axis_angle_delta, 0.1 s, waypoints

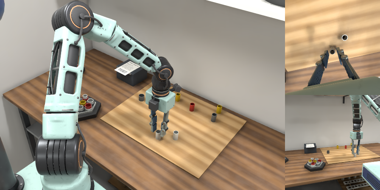R 475 11 59, 0 0 -100, 3 -100 0, 33. Base. Camera -261 -518 907, 61 51 -60, 65 -76 1

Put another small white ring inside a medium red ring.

position: 0.0 0.0 0.0; rotation: -0.95 0.31 -0.02 0.1; gripper: 1.6
base: 0.0 0.0 0.0
